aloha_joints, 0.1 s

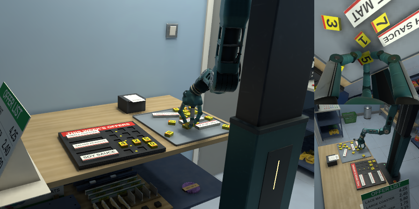R joints 31 -2 86 37 -66 112, 385 -116 830, 0 0 -100, -89 -45 0, 27, tips 0 -23 152, 17 10 151, -20 11 152. Torso joints 827. Base. Camera -674 781 1377, 79 -52 -32, -54 -84 5
[0.548, -0.028, 1.509, 0.641, -1.148, 1.959, 0.19, 0.000, -0.023, 0.152, 0.017, 0.010, 0.151, -0.020, 0.011, 0.152, 0.827, 0.000, 0.000, 0.000]

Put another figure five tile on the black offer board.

[0.491, -0.029, 1.569, 0.645, -1.251, 1.928, 0.08, 0.000, -0.016, 0.149, 0.014, 0.008, 0.149, -0.012, 0.005, 0.148, 0.827, 0.000, 0.000, 0.001]
